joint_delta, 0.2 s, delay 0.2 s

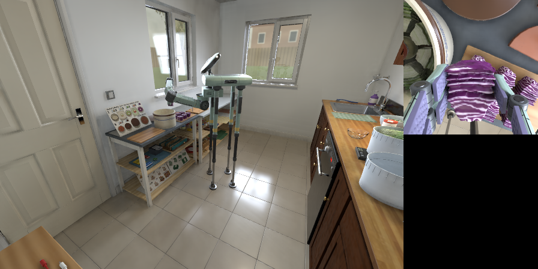R joints -27 107 67 111 70 103 103, 594 -224 1002, 8 -2 -100, -20 -98 1, 52. Torso joints 604. Base. Camera 383 1782 1467, -7 -91 -41, -100 8 -1

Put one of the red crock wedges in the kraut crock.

R386488514432518490906488 B500500500
